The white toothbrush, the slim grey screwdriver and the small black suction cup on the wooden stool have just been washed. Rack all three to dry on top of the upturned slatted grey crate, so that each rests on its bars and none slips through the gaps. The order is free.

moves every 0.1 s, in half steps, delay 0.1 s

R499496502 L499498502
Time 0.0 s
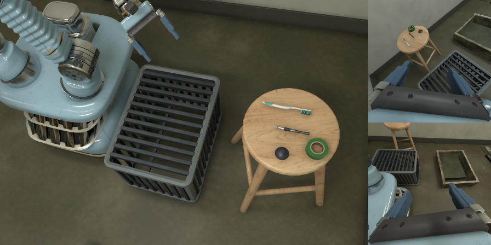C565 R306704337571565473481481404094e260644430 L463698397553567448416536459094e353644420

L502498501
R500498500 L506498502497498503500
R502498501 L513500504492496506500
L523502507489494509500
L532504511486492512500
L542508512480488515500
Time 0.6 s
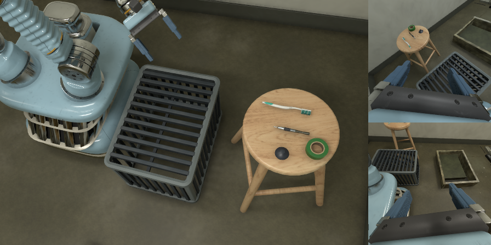C565 R306704337571565473481481404094e260644430 L465698398552566446416531456094e357643421

L552514515477484518500
L561520518476482522500
L568526522475478524500
L578532525475476525500
L582540527477474526500
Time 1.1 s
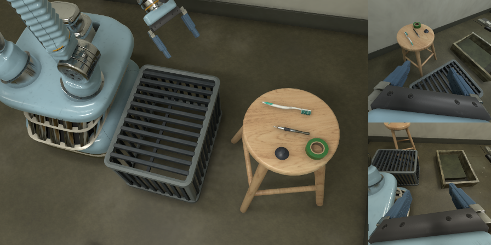C565 R307704337571565473481481404094e260644430 L478703402549564441420507441094e375639422

L587548529481472525500
L589556529484470524500
L593562530488468523500e624522462
L592562528491470522500e619532457
L591562523496472518500
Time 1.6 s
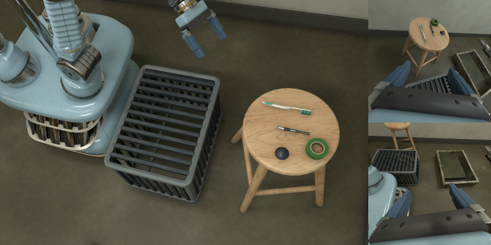C565 R307704337571565473481481404094e260643430 L500716408548565442437480425094e406641416

L589560516502474513500
L587556510505476510500e598558425
L585548498508480507500e589566415
L580540482512486502500e575572407
L575530470513490498500e559574410
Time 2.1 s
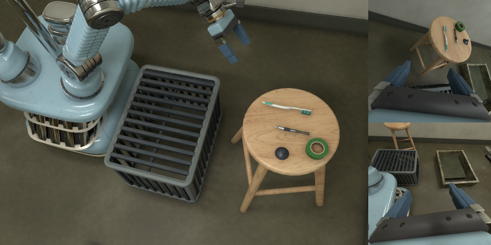C565 R307704337571565473480481404094e260644430 L522731411550572453457474414094e432654399

L570524453514496496500e547578408
L563518441515500494500e535578411
L555512428515506492500e522576414
L548508419514508490500e511574420
L539508412511510491500e505572426
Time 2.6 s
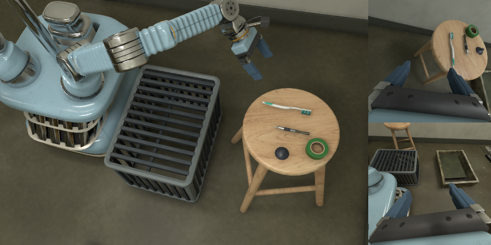C565 R307704337571565473480481404094e260643430 L539737399553576463458486410094e444673377

L529506411511512491500e498564434
L521506416509512492500e495556446
L512504424506512494500e492548453
L508504435506510496500e493540464
L504502449506508496500e492528472
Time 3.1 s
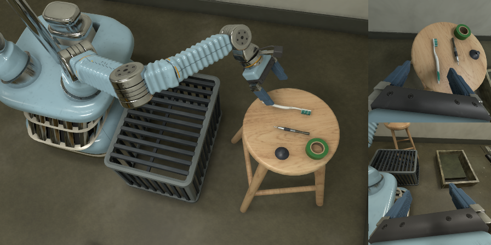C565 R307704337571565473481481404094e260644430 L546740378554576465449497414094e443688362

L502502467503506497500e495520484
L501498484e499512491
hold
hold
hold
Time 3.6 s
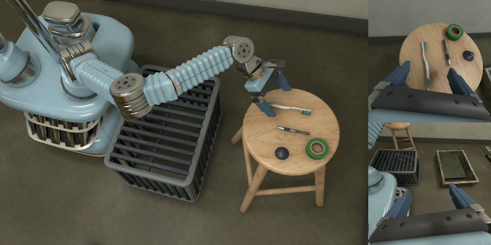C565 R307704337571565473481481404094e260643430 L547741370554576465445500416094e442693357

hold
hold
L499494504
L499492504
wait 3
L508494501500490500460
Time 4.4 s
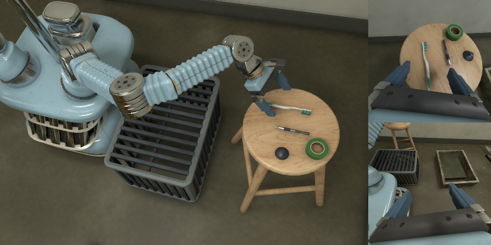C565 R307704337571565473481481404094e260644430 L547740370554576465445500416094e442693358

L517494499500478500460
L522502497500468500460
L519512500500466500463
L512522502500472500500
L506528502501480498500e492530479
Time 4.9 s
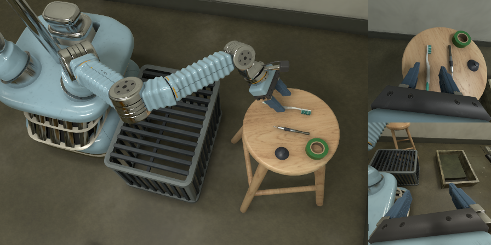C565 R307704337571565473481481404094e260644430 L550741370560576475462500408043e441695355

L501524503501488498500
L500516500
L499506502
hold
hold
